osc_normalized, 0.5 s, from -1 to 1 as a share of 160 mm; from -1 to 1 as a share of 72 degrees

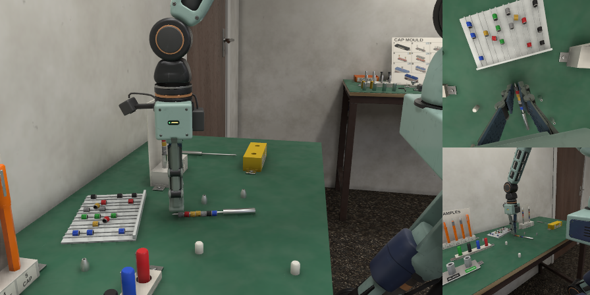R 506 60 38, 1 0 -100, 27 -96 0, 14. Base. Camera 298 717 340, 18 -94 -29, -98 -18 0

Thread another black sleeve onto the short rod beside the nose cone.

[0.601, -0.210, 0.027, 0.000, 0.000, 0.000, 0.79, 0.000, 0.000, 0.000]
